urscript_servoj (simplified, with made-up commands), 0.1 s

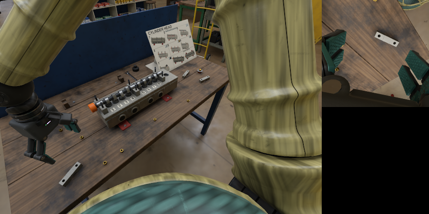R joints 144 3 62 121 -44 -49 34, 443 183 174, 0 4 -100, -79 61 2, 100. Torso joints 582. Base. Camera 123 -31 570, 63 -26 -73, -38 -92 0
servoj([2.5085, 0.0571, 1.0815, 2.1069, -0.7625, -0.8638, 0.5935])
rq_move(27)
set_torso([0.582])
set_base([0.000, 0.000, 0.0000])

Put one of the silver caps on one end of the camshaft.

servoj([2.5236, -0.0708, 1.0645, 2.1069, -0.7416, -0.7784, 0.7547])
